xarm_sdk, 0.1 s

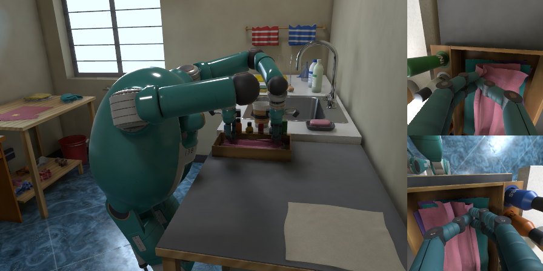R 235 226 51, -2 27 -96, -5 96 27, 0, tips 0 -13 143, 12 -3 145, -12 -1 143. L 421 241 55, -1 27 -96, 5 -96 -27, 0, tips 0 10 145, 12 -1 146, -12 -3 146. Base. Camera 516 -1000 524, -29 89 -35, 95 30 -4
right.set_servo_cartesian([234.6, 226.0, 51.2, 164.4, -0.4, -176.9])
right.set_gripper_position(0)
right.move_thumb(0.0, -13.3, 143.1)
right.move_index(11.5, -3.2, 144.9)
right.move_middle(-11.5, -1.4, 143.0)
left.set_servo_cartesian([420.7, 241.0, 55.2, -164.2, -0.5, 3.1])
left.set_gripper_position(0)
left.move_thumb(0.0, 10.1, 144.7)
left.move_index(11.5, -1.4, 145.5)
left.move_middle(-11.5, -2.6, 146.0)
base.move(0.0, 0.0, 0.0)

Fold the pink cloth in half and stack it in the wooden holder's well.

right.set_servo_cartesian([233.5, 233.9, 51.5, 162.4, -0.5, -176.8])
right.move_thumb(0.0, 1.4, 136.2)
right.move_index(11.5, -16.1, 137.7)
right.move_middle(-11.5, -9.5, 138.5)
left.set_servo_cartesian([420.9, 248.5, 55.5, -162.2, -0.6, 3.1])
left.set_gripper_position(1)
left.move_thumb(0.0, -9.1, 134.3)
left.move_index(11.5, 13.1, 137.6)
left.move_middle(-11.5, 12.4, 138.2)
base.move(0.0, -0.1, 0.0)
